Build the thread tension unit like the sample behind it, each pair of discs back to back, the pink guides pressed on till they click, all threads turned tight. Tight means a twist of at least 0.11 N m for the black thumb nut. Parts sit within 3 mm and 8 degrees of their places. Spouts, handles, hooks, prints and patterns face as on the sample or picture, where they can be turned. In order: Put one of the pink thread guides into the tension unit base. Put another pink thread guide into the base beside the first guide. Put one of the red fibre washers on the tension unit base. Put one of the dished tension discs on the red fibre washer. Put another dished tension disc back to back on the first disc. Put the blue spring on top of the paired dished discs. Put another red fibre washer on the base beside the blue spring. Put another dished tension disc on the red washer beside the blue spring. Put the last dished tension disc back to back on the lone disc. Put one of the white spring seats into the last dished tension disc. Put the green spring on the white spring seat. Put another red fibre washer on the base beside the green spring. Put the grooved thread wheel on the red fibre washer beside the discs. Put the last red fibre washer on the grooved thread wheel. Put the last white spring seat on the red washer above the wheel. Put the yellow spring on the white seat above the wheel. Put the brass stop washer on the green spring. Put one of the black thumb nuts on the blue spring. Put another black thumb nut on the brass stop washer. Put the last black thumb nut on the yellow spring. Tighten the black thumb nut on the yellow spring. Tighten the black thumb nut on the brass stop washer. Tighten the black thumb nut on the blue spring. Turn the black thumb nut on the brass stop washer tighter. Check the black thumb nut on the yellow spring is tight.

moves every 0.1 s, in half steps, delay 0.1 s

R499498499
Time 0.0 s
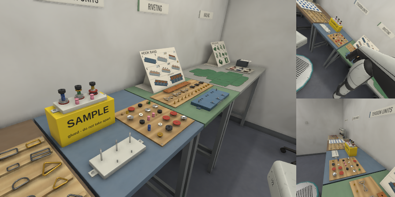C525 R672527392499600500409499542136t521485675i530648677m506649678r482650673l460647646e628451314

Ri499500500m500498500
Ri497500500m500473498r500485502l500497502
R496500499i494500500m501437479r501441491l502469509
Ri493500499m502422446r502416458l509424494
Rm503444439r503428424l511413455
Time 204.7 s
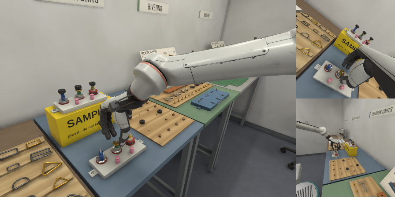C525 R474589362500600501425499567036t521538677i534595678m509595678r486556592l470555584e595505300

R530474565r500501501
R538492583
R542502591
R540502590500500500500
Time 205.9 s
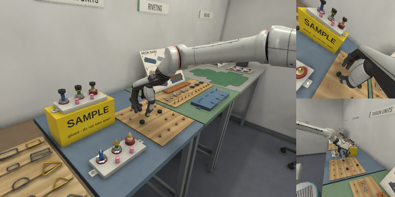C525 R495593411500600499425501567036t521538677i534595678m509595678r486557593l470555584e589508316

R501512501
hold
hold
hold
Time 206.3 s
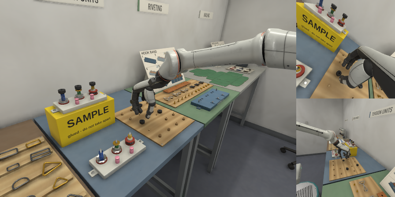C525 R495594411500600499425500567036t521538677i534595678m509595678r486557593l470555584e589508316

hold
R497512494
R495526490
R497534492
R500530497
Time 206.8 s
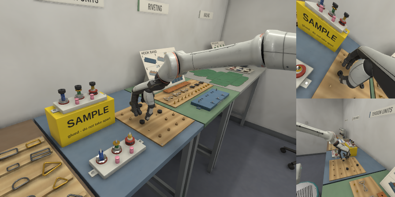C525 R495598410500600499425500567036t521538677i534595678m509595678r486557593l470555584e588508316

R501526499
R500516500
R501506499
hold
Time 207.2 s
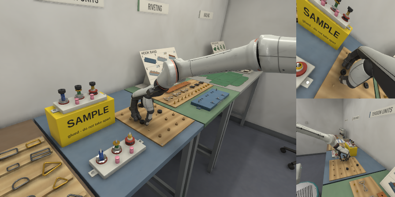C525 R494604410500600499426500567036t521538677i534595678m509595678r486557593l470555584e588509317

hold
hold
Rt500506500i500495500m500494500
hold
Rt500506500i500495500m500494500
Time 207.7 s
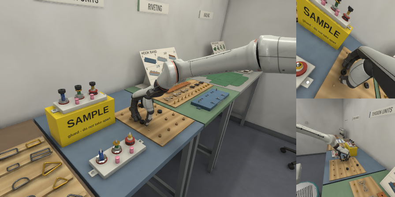C525 R494604410500600500426500567031t521540677i534593678m509592678r486557593l470555584e588509317

Rt500505500i500495500m500494500
Rt500505500i500495500m500494500
Rt500505500i500495500m500494500
Rt500500499i500495500m500499499
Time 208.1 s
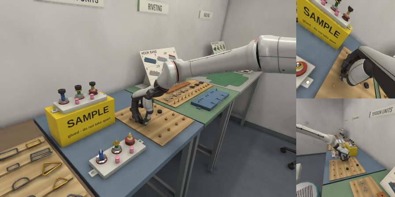C525 R494603410500600500426500567019t521546677i534587678m509586679r486557593l470555584e588509317

Rt500500499i500495500
Rt500507498i500498499m500496498
Rt501513497i499498498m500494498r500501496l501501497
Rm500494498r500500496l501501496
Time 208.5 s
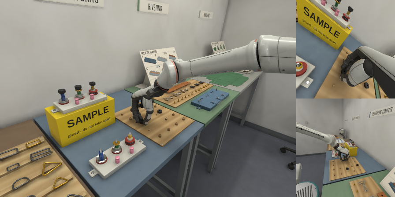C525 R494603410500600500426500567018t521545677i534584678m509585678r486557593l470555584e588509317

Ri499497499m500494498r500500496
R503494500t501510498i499496499m500493498r500500496l501501496
R503488500r500500496
R501474499r500501496l501501497
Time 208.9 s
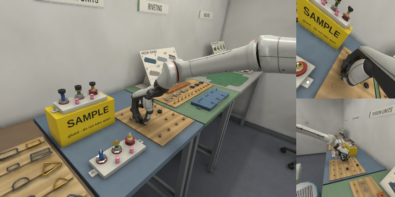C525 R495603410500600499426500567017t522547677i534585678m509585679r486557588l470557579e588509317

R501462499r500501496l500501497
R498450493500498500500
R494440486r499501496l500501497
R482448463500496500500
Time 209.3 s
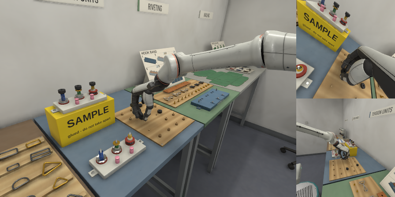C525 R494594409500600500425500566017t522547677i534585678m509585679r487558583l470558576e590508315

R468468434500492500500r499501497l500501497
R459486414499490499500
R454492410499490499500t500512497i499495499m499492497r500502498
R453494409500488500500t500513496m499492496l500500499
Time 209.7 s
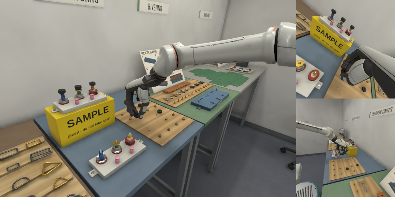C525 R487588395500600500421500562017t522547677i534585678m509584679r486559580l469559573e591506309

R454494408500486500500t500514496i499494498m499491496r500502499
R456494409499486501500
R454496408497488500500
R456494409497488500500
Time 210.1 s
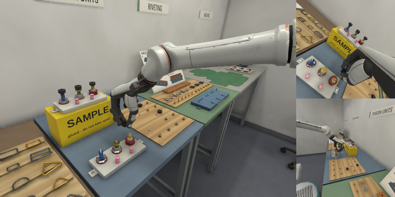C525 R478587377501600500416500555016t522547677i534585678m508584678r486561579l469559572e592505305

R454494410499488501500
R459494417499490501500
R465496428499492501500
R474496445499494501500
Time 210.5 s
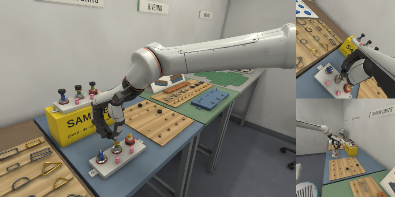C525 R467586355501600500412500547016t522547677i534585678m508584678r486561579l469559572e591505302

R481498461497496500500
R490498481
R498498493499498501500t500511497i499496499m500492497
Rt500509497i500497499m500493497
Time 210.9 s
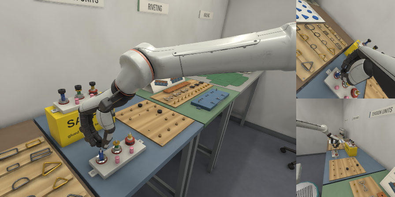C525 R463586348501600500411501545016t522547677i534585678m508584678r486561579l469559572e590505301

hold
hold
hold
R503504500501500501500
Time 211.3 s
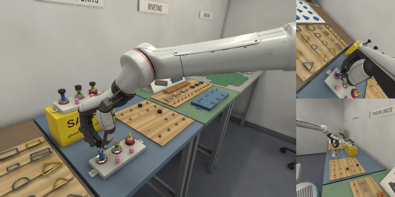C525 R463586348500600500410501545017t522546677i534585678m508584678r486561579l469559572e590505301

R504508498503500503500
R504510498
R503510500501500501500
R501512501
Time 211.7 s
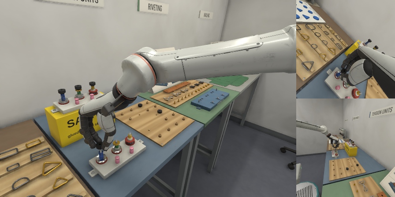C525 R463588348499600501410499545017t522546677i534585678m508584678r486561579l469559572e591505301

R501510501
R501506501
R503504500500502500500
R501502499500510500500
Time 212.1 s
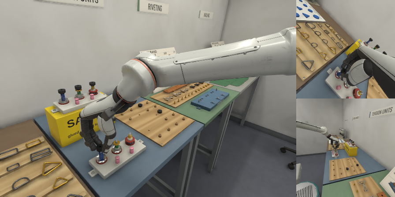C525 R463591348499600501411499545017t522546677i534585678m508584678r486561579l469559572e591505301

R501500499500518500500
R501498499500526500500t500511498
R500498500500530500500t500512497i499496499m500492496
R500498500501530499500t500513497
